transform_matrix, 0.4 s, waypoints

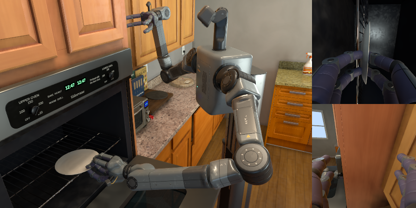R 420 -314 816, 78 61 -16, 63 -77 10, 151, tips 22 -87 176, 22 87 176, -22 87 176, -22 -87 176. L 706 164 273, 82 -56 -10, 8 -6 100, 0, tips 22 7 174, 22 -10 174, -22 -11 174, -22 6 175. Camera 574 1078 956, -17 -90 -41, -98 20 -4
right matrix: 0.067 0.627 0.776 0.420 0.175 -0.773 0.610 -0.314 0.982 0.095 -0.162 0.816; gripper: 0.151; thumb: 0.022 -0.087 0.176; index: 0.022 0.087 0.176; middle: -0.022 0.087 0.176; ring: -0.022 -0.087 0.176
left matrix: 0.567 0.080 0.820 0.706 0.824 -0.058 -0.564 0.164 0.002 0.995 -0.099 0.273; gripper: 0.000; thumb: 0.022 0.007 0.174; index: 0.022 -0.010 0.174; middle: -0.022 -0.011 0.174; ring: -0.022 0.006 0.175

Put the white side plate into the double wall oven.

right matrix: 0.067 0.627 0.776 0.420 0.175 -0.773 0.610 -0.315 0.982 0.095 -0.162 0.816
left matrix: 0.566 0.078 0.821 0.707 0.825 -0.056 -0.563 0.164 0.002 0.995 -0.096 0.272; thumb: 0.022 0.001 0.172; index: 0.022 -0.003 0.173; middle: -0.022 -0.004 0.172; ring: -0.022 -0.003 0.171
